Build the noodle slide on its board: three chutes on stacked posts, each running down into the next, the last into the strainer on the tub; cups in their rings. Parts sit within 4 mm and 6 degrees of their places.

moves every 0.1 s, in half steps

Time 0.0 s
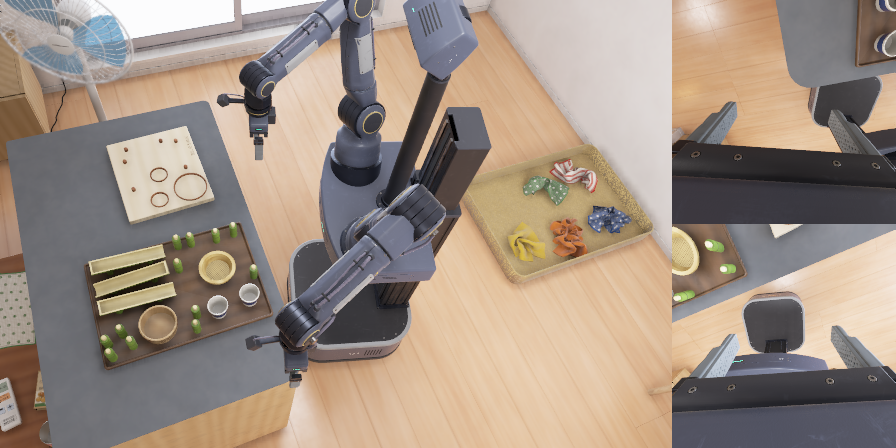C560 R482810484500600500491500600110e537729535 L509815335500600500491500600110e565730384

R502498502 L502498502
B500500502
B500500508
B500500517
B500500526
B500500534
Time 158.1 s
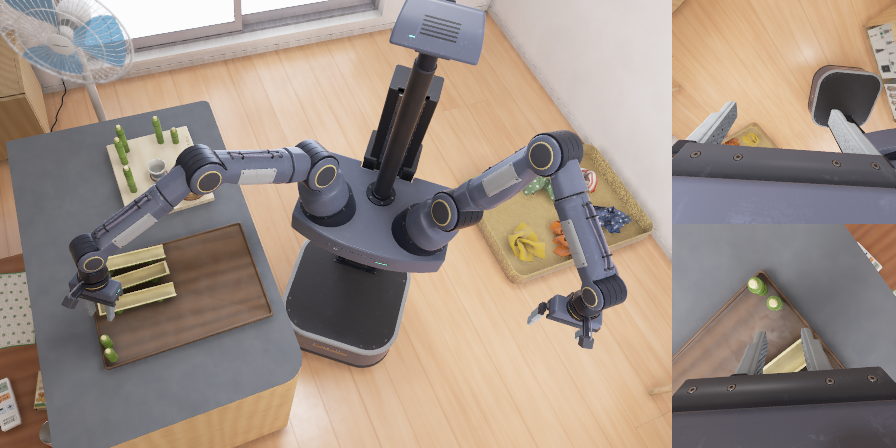C560 R390854369496596472403502523040e452772432 L669814357500600500404500529110e645730427

R505518424496470506500
R504522448496480504500
R501520474498490502500
hold
hold
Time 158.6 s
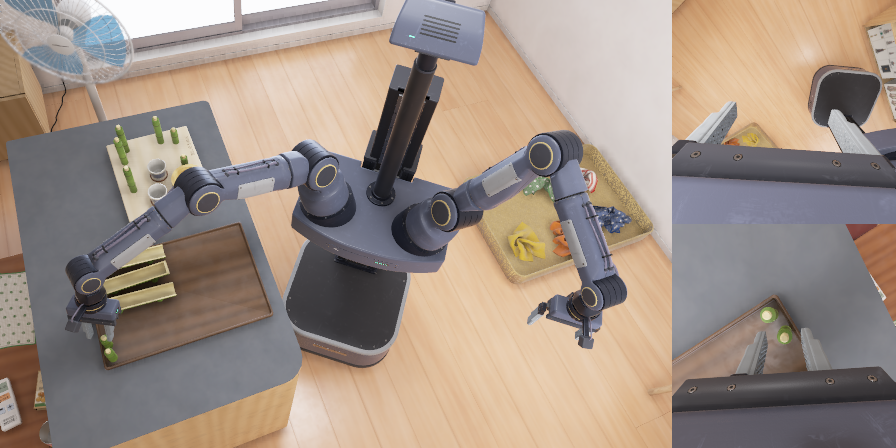C560 R390858359497595470400500510040e451783425 L669814357500600500404500529110e645730427

hold
hold
R502516500
R502536500
R502548502
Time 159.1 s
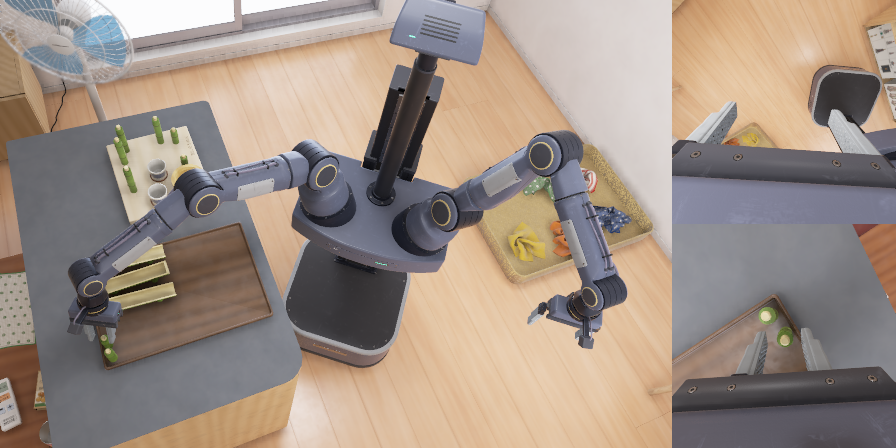C560 R390863359497595470400500510040e450785424 L669814357500600500404500529110e645730427

R500546502
R500540502
R502532502498500500460
R502520502
R502510500
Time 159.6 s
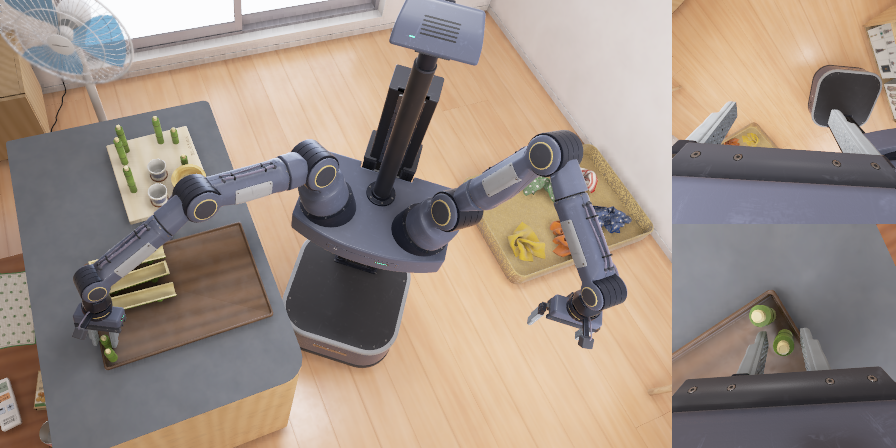C560 R390872359497595469400501510031e449790424 L669814358500600500404500529110e645730427

hold
hold
hold
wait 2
R500472504
R500446510500502500500
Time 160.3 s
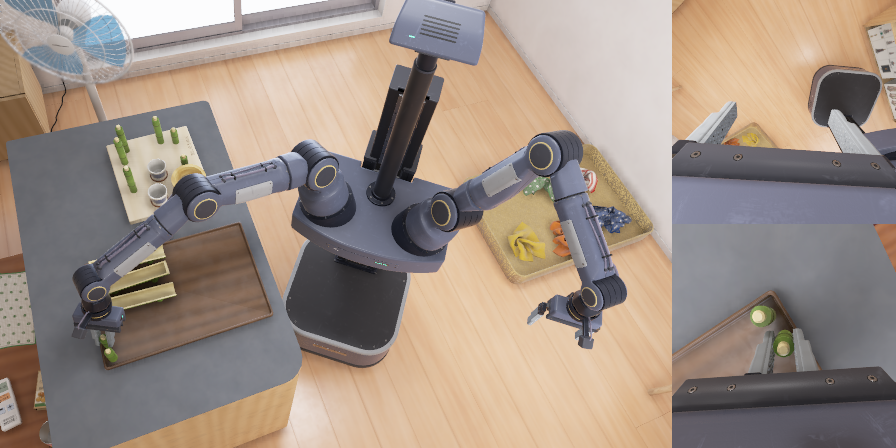C560 R390869359497595469401500510021e449790424 L669814357500600500404500529110e645730427

R499422528500508502500
R498418548500514500500
R493426574500520500500
R491450594502526498500
R488468606500530500500
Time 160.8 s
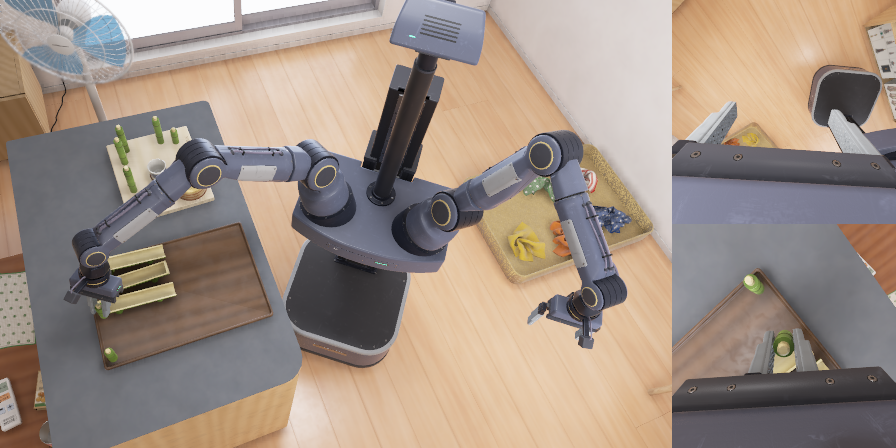C560 R388852376492595470404500527021e452769434 L669814358500600500404500529110e645730427

R488476612500532500500
R490480614500532500500
R488482612500532498500
R488482614500532498500
R488482612502532500500
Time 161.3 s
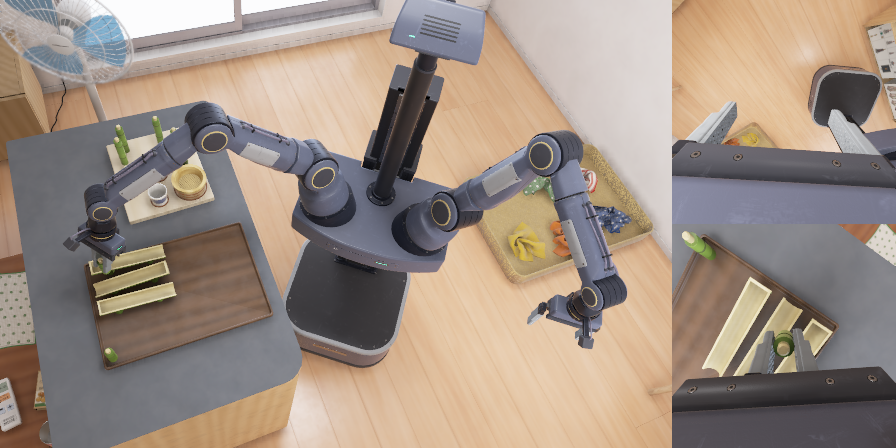C560 R385848405484595473416501554021e456755449 L669814358500600500404500529110e645730427

R490482612502532500500
R490482612500532500500
R488482614500532500500
R490482610500530500500
R490480614500532500500
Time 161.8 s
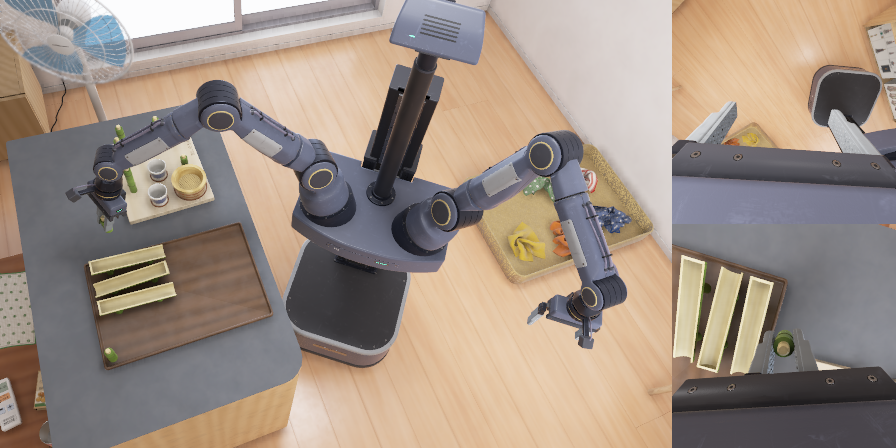C560 R382843434477595479435500576021e461748460 L669814357500600500404500529110e645730427

R490482612500532500500
R490482612500532500500
R490482612502532500500
R490482612500532500500
R490480612500530500500
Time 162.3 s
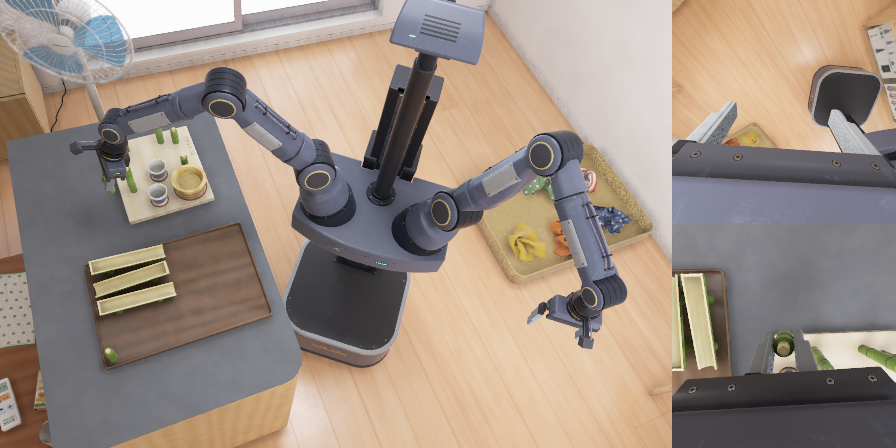C560 R379839463472595487459500591021e464745467 L669814358500600500404500529110e645730427

R490482612500530500500
R490482612500532500500
R490482612500532500500
R490482614500532500500
R492484610502530500500
